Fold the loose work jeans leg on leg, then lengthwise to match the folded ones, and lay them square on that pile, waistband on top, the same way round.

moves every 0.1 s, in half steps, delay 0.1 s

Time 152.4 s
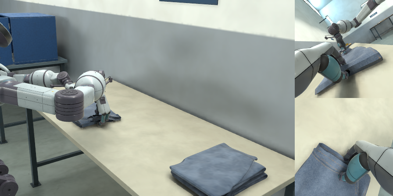C519 R431680672468584543550553432030t522530654i530581654m506580654e419616554 L385678731536579451453561564015t522458653i530422656m506423655e248663801

R498508503t500507500i500495500m500496501 L502508497i500509499m500507499
Rt500503499i500494500m500495500 Li500505499m500507499
Ri500494500m500495500 Li500502499m500507499
Ri500499500m500494500 Lm500507499
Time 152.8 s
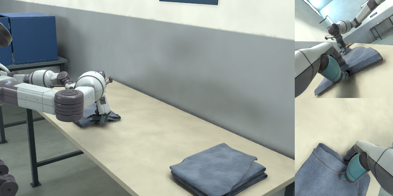C519 R431680672468584544550554432026t522530654i530577655m506576655e419617554 L385678731536579450453561564011t521459653i530427656m506428656e248663801

Ri500501499m500494500 Lm500507499
Rm500494499 Lt501491497i500510497m500505497
Rm500494499 Lt502478493i499518494m501509495
Rt500505499i500499500m500499499 Lt504469488i499524491m501512493
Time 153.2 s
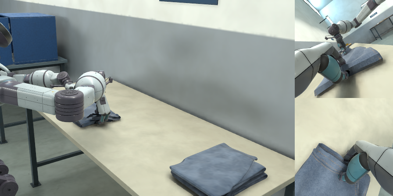C519 R431680672468584544549554432025t522529654i530577654m506571655e419617554 L385678731536579450453562564008t521458652i530428655m505431655e247663801

Rt501518497i500491498m500496498
Rt502529492i500483495m500492496 Li500522491
Rt503535488i500480492m501488495 Lt505470488m501513494
Rt503532489i499483493m501488495
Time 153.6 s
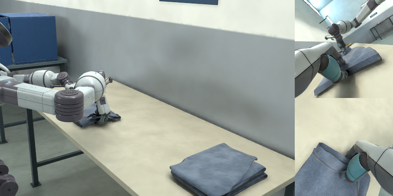C519 R431680672468584544549555432013t522537653i530570653m506570654e419617554 L385678731537579450453562563005t520456652i531430655m506431655e247664801

R501504498500500500500
Li497522491
Rt503532489i500484494m500488495 Lt504470488
Ri500483494m500487495 Li499522490
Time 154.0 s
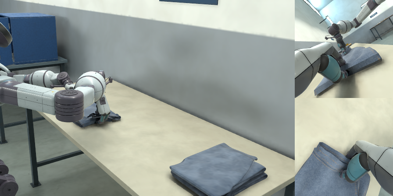C519 R430680672468584544550555433011t522538653i529569653m506569654e419617554 L385678731537579450453562563005t520456652i528430655m506431655e247664800

Rt503532488 Lt506469488i503523490m501514494
Rt503533488i500482493m501486495
Rt503534487i501482492m502486494
Ri501481492 Lt504468487i491519491
